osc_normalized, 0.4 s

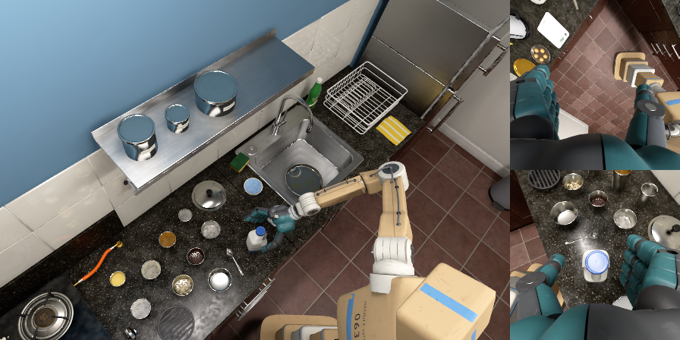R 357 -455 162, 63 20 -75, 31 -95 0, 115, tips 0 -73 181, 43 68 184, 14 68 184, -14 68 184, -43 68 184. L 376 612 735, 0 0 -100, 0 -100 0, 156, tips 0 97 180, 43 -93 183, 14 -93 183, -14 -93 183, -43 -93 183. Camera 553 102 1616, -10 -51 -85, -99 -1 12

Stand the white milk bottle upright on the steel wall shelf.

[-0.029, -0.055, -0.356, -0.003, 0.006, -0.070, -0.05, 0.000, 0.074, 0.000, 0.000, -0.093, 0.000, 0.000, -0.093, 0.000, 0.000, -0.093, 0.000, 0.000, -0.093, 0.000, -0.003, 0.002, -0.001, 0.000, 0.000, 0.000, -1.00, 0.000, 0.000, 0.000, 0.000, 0.000, 0.000, 0.000, 0.000, 0.000, 0.000, 0.000, 0.000, 0.000, 0.000, 0.000]
